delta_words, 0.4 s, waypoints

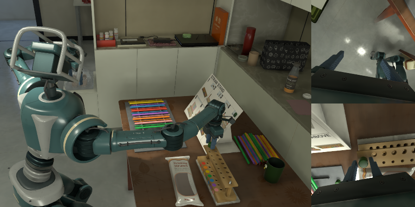R 304 882 1095, 2 100 1, 32 0 -95, 35. L -438 794 1546, 0 100 0, 67 0 -74, 110. Base. Camera 1766, 2 52 85, 100 -4 0

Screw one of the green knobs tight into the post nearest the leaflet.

R right 1 cw 8 close 16 B500500500
